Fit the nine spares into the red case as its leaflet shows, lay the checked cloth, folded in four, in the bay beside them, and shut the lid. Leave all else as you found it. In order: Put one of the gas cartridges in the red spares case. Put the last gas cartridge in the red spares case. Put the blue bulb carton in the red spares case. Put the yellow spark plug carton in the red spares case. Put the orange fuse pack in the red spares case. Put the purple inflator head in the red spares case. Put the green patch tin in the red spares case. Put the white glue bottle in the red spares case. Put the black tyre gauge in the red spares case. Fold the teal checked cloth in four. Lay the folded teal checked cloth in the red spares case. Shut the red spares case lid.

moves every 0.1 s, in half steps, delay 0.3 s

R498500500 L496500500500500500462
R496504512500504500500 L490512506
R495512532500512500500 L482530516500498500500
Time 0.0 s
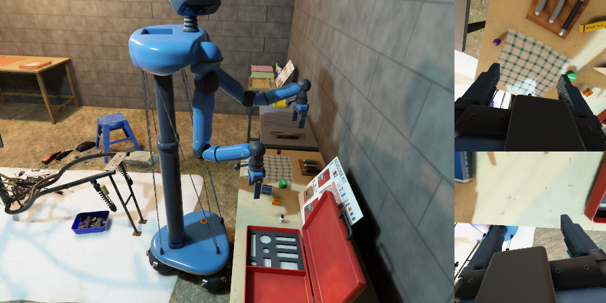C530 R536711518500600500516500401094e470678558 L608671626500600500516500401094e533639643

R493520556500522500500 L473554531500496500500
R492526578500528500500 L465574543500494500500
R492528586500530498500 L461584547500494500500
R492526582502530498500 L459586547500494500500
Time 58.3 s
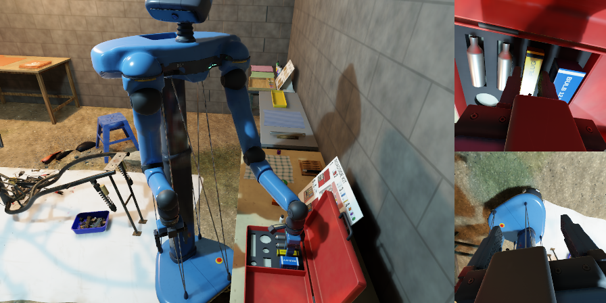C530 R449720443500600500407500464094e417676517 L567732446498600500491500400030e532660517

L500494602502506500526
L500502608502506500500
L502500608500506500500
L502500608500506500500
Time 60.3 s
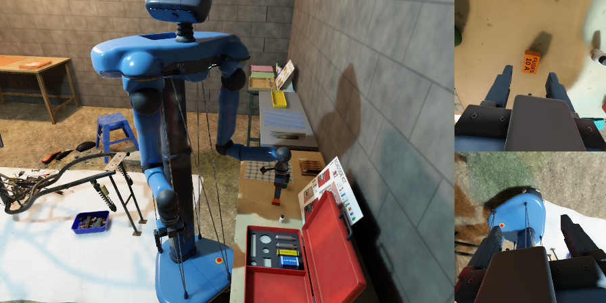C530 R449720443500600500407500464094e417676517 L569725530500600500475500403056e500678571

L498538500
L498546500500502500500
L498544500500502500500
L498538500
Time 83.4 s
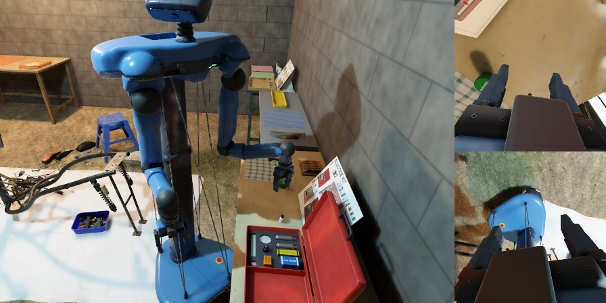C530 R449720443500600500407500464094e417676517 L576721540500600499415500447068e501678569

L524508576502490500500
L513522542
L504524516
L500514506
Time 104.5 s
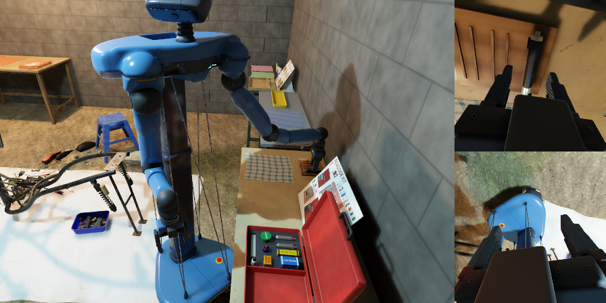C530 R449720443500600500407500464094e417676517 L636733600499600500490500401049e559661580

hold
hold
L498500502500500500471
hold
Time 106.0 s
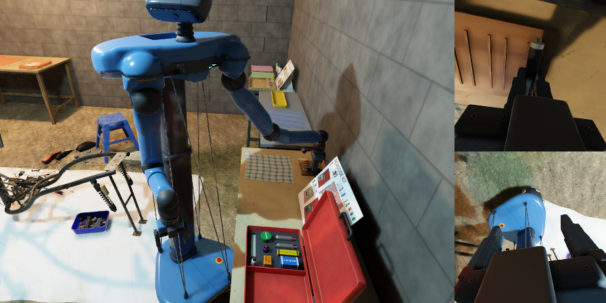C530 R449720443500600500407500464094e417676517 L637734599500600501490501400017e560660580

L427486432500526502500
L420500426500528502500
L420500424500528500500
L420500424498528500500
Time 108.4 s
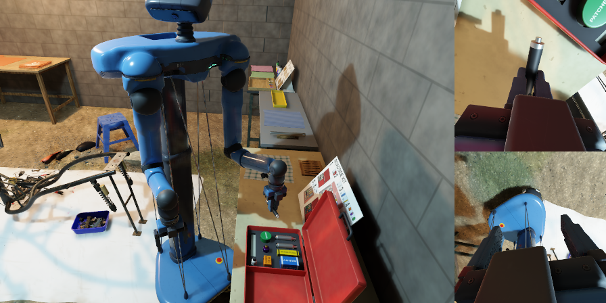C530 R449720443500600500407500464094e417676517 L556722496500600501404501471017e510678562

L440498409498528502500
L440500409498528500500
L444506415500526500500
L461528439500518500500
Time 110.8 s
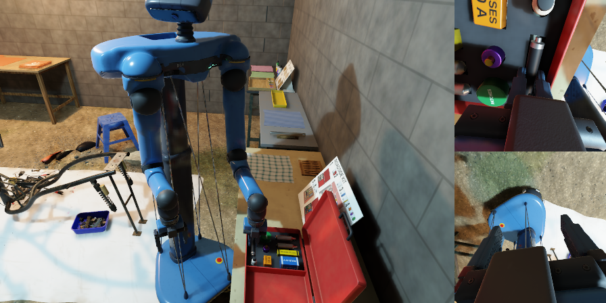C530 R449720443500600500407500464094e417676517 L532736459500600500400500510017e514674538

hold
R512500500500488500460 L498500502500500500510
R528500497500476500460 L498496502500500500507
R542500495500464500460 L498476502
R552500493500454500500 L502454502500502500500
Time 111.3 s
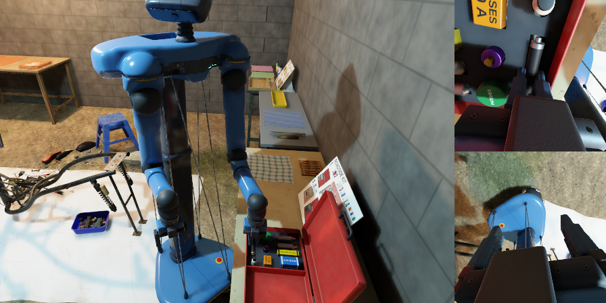C530 R449720443500600500407500463094e417676517 L532736459500600500400500510017e514674538

R558500491500450500460 L514436508500512500500
R560498491500448498472 L528432515500522500500
R560498493500448498500 L545456525500536500500
R560500493500448500500 L559482531500550500522
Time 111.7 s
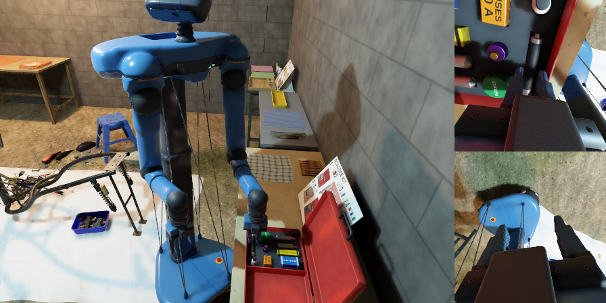C530 R459721441500600500422499437067e417677511 L532729459500600500401500512024e514674538

R560500493500450500500 L565494535502554500500
R558500493500450498500 L565496533502552500500
R558500491500448498500 L561496531500550500500
R558498491500448500500 L555496529500546498500
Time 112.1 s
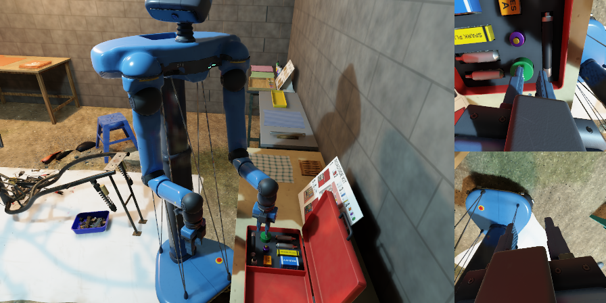C530 R473720439500600500453499412046e421678502 L543721464500600500409500541024e516674540

R558498493500450500500 L540498523500534498500
R558498493500450500500 L524498513500522500500
R560498491500448498500 L510498508
R560500491500448498500 L502498504500502498500
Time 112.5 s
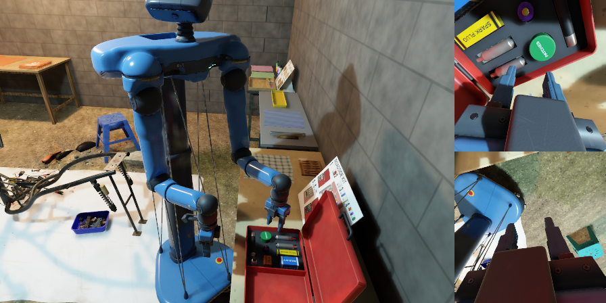C530 R486720437500600500491500400046e428678494 L556721471500600500429500571046e520674542

R558500493500450500500
R558498493500450500500 L498500500
R554498493500454498500 L498500502500500500500
R548498493500458498500 L498500502
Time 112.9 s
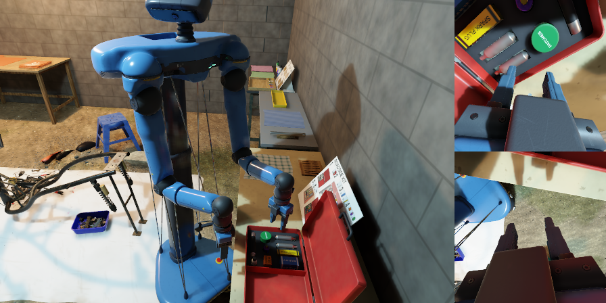C530 R500720435500600500530500405046e437677487 L559720472500600500435500576046e521674542

R536500495500468500500
R522500498500480500500
R508498500
hold
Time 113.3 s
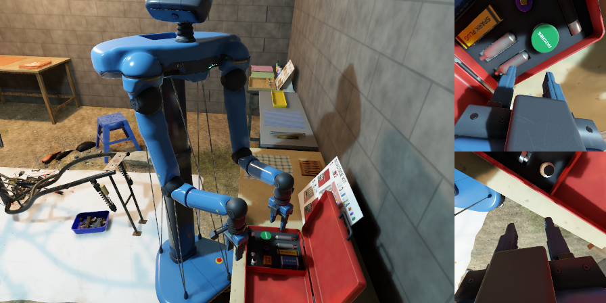C530 R512720433500600500563500422046e448674480 L559720472500600500435500576046e520674542

hold
R498500502
hold
B498503505
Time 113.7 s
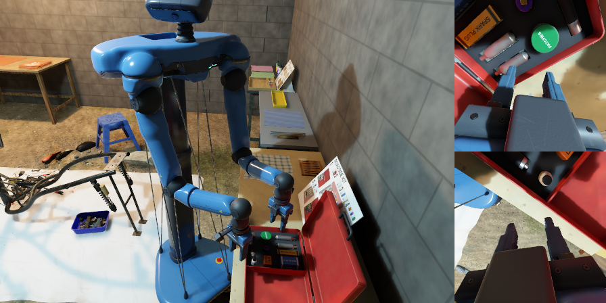C530 R513720433500600500565500424046e449674480 L559720472500600500435500576046e520674542

B494508513
B490514522
B487520530
B483525538
B480530545
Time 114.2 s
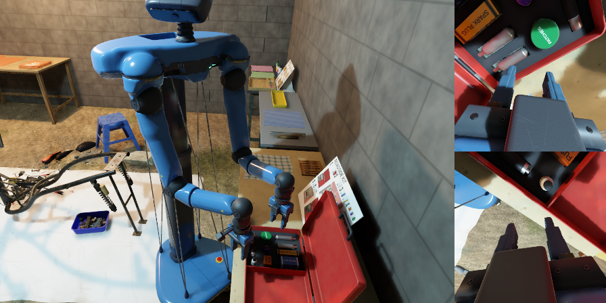C530 R516721435500600501566501425046e450674481 L560721475500600501433500574046e521674545

B477533551
B474536557
B472539561
B470541564
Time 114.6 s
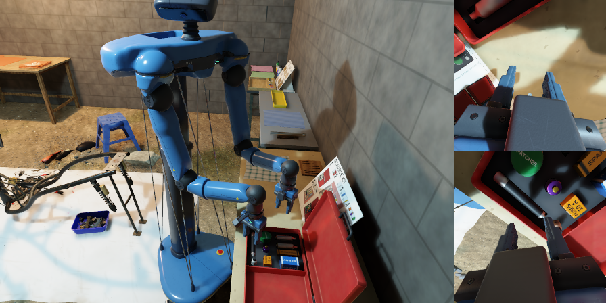C530 R531720456500600500575500433046e460674494 L571720501500600501425500566046e523674566

B469541567
B469541568
B470542567
B470541565
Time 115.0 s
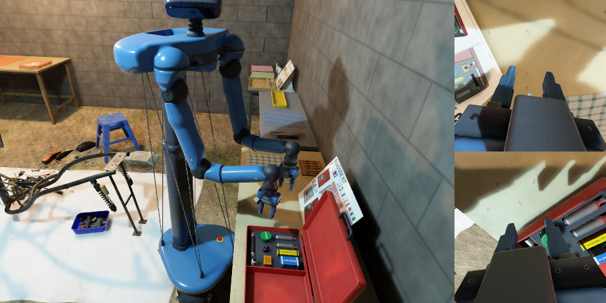C530 R551720492500600500586500448046e474674517 L581720544500600500414500551046e522674599

B471538561
B473535557
B477533552
B480529545
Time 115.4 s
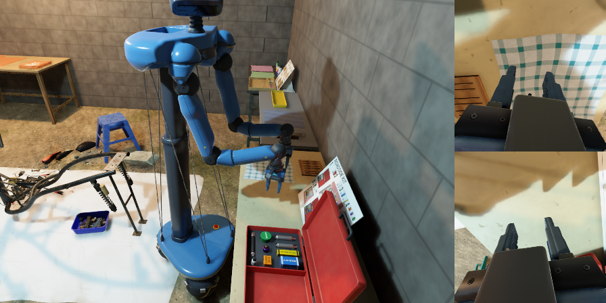C530 R564720536500600500594500467046e484674544 L583720593500600500405500532046e514674635

B483524538
B487519531
B491514522
B494508513
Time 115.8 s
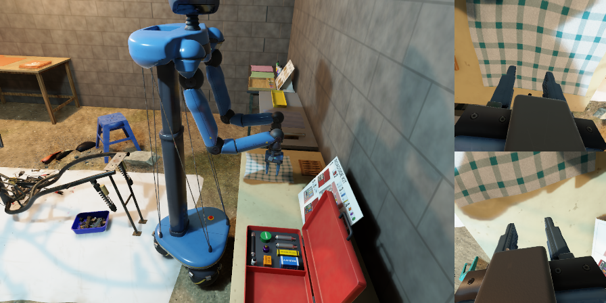C530 R567720572500600500598500483046e487674567 L577720631500600500401500517046e503674661

hold
hold
L500500496
hold
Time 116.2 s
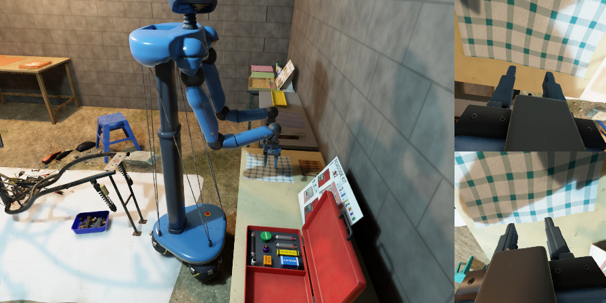C530 R567720588500600500599500490046e487674577 L573720647500600500400500510046e496674672

hold
hold
hold
hold
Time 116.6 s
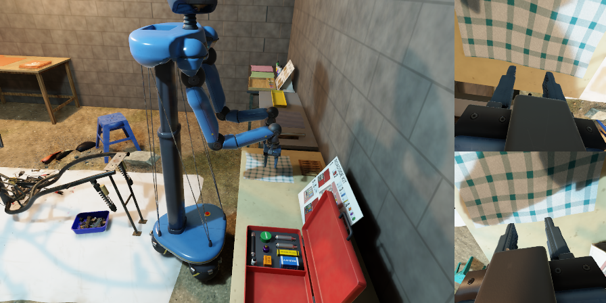C530 R567720587500600500599500490046e487674576 L573720646500600500400500510046e496674672

hold
hold
R498516496500500500488 L500516498500500500488
R498534494500502500500 L502536498500502500500
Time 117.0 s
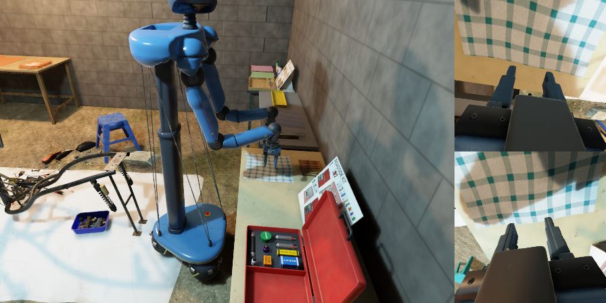C530 R567720588500600500599500490046e487674577 L573720647500600500400500510046e496674672

R498552490 L502552496
R498562488 L504560494500504498500
R498558492500502498500 L502556496
R498548496 L500546498
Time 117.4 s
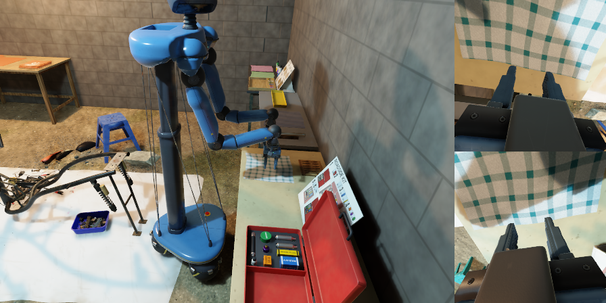C530 R567725586499600500599501489043e487674576 L573726646500600500401499511034e497674671

R496536498 L498536500
R496526500 L498526500
R498512500 L498512502
R498504500
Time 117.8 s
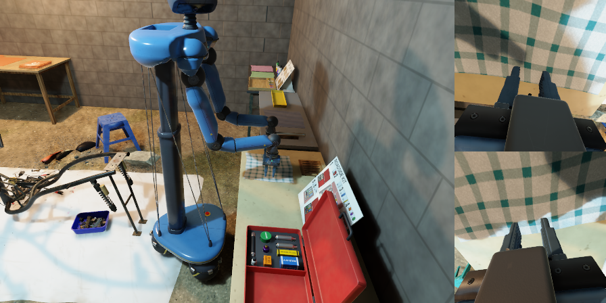C530 R567737585500600500599500488034e486675576 L574737646500600500401500512034e497674671

hold
hold
hold
R498502500 L498502500
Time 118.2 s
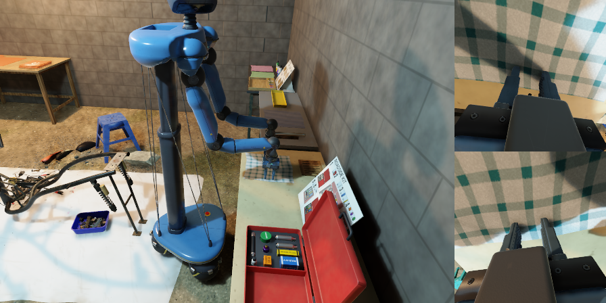C530 R567740585500600500599500488034e486675576 L574740646500600500401500512034e497674671

R498504500 L498506500
R498504500 L498508500
R498504500500500500490 L496508500500500500490
R498506500500500500490 L496508500500500500490
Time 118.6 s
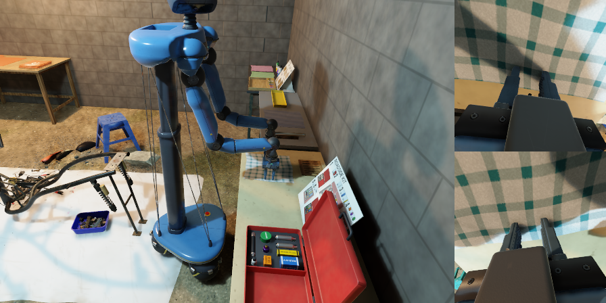C530 R567741584500600500599500488034e486675576 L574740646500600500401500512034e497674671

R498506500500500500490 L498508500500500502490
R498506500500500500496
R498506500500500500503 L498508500500500500503
R498508500
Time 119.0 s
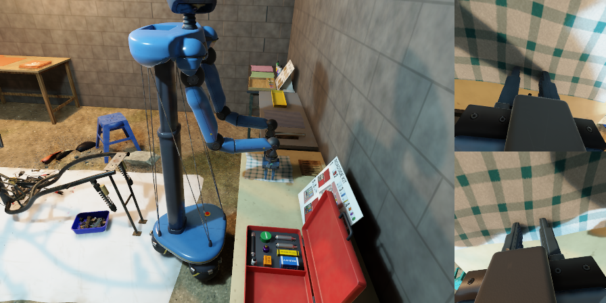C530 R567741584500600500599500488024e486674576 L574741646500600500401500512026e497674671

R498508500500500500494 L496506500500500500495
R498506500500500502490
R498506500500500502490 L498508502500500500490
R498508500502500500490 L498508502498500500490
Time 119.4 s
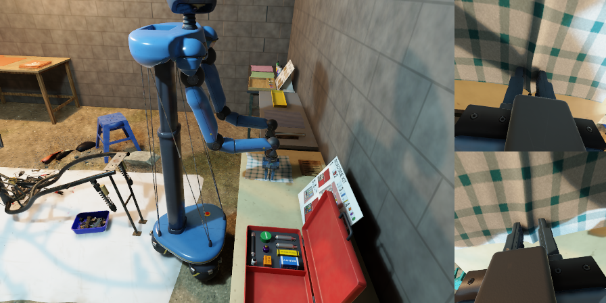C530 R567741584500600500599499488027e486675576 L574741646500600500401500512026e497674671

hold
R496506500500500500500 L496508500500500502503
R498508500500500500495 L496506500500500502495
R498508500 L496506500500500500490
